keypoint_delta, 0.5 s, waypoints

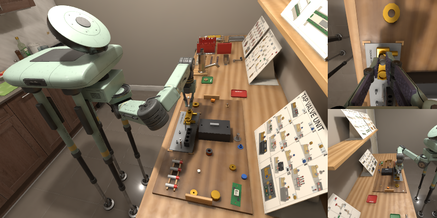R 68 624 855, 0 100 0, 96 0 -27, 14. Base. Camera 727, -7 60 80, 99 12 0

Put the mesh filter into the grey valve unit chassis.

R502509498505500500496500502 B500500500
